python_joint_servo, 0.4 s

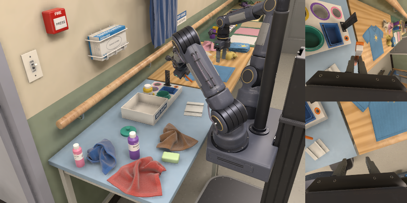R joints 29 -4 3 107 -19 68 -10, 314 -410 223, 0 0 -100, -17 -99 0, 58. L joints -30 45 11 95 12 16 12, 456 -202 174, 22 -67 -71, -26 -74 62, 10. Torso joints 451. Base. Camera -179 1089 830, 48 -72 -50, -84 -54 -4
right.servo_j([0.509, -0.064, 0.050, 1.874, -0.336, 1.190, -0.183])
right.gripper.move(0.058)
left.servo_j([-0.527, 0.793, 0.188, 1.665, 0.202, 0.274, 0.217])
left.gripper.move(0.010)
torso.move(0.451)
base.move(0.000, 0.000, 0.000)

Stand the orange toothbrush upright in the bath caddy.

left.servo_j([-0.506, 0.867, 0.227, 1.552, 0.065, 0.307, 0.024])
left.gripper.move(0.007)
